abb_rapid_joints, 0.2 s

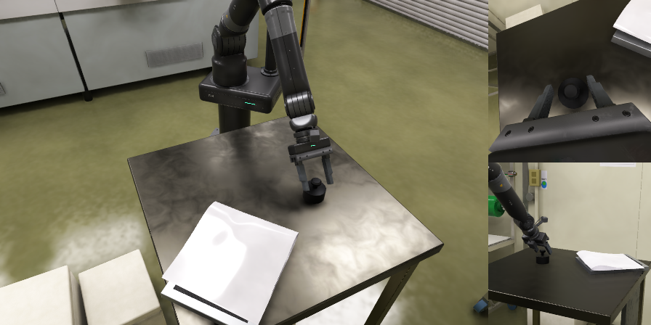R joints -43 40 -2 97 32 2 -31, 616 495 868, 51 44 -74, 66 -75 1, 66. Camera 1316 530 1534, -71 -26 -66, -35 94 1
MoveAbsJ [-43.1,39.9,-2.5,96.8,31.7,1.7,-30.9], vmax, fine, tool0;
g_MoveTo 65.7;

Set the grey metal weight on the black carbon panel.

g_MoveTo 25.7;
